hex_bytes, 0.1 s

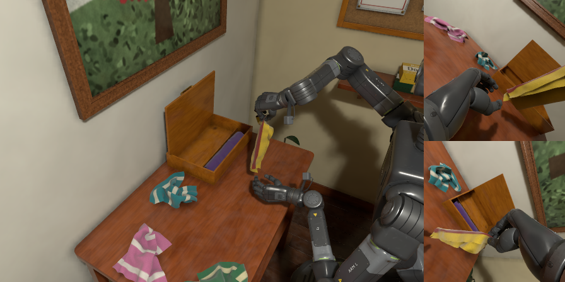R 196 660 977, 4 90 43, -94 -11 31, 0, tips 15 34 125, 21 49 125, 4 49 126, -12 47 122, -28 49 109. L 202 885 880, -33 21 92, 94 0 33, 27, tips 15 -26 124, 21 -68 126, 4 -69 126, -12 -69 121, -28 -71 109. Camera 982, 0 62 78, 100 0 0

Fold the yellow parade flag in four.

7FA7FF801800800800FFF8008008008008008008008008008008008008008008007FC81784585F8197F4B5F800800800800800800800800800800800800800800800
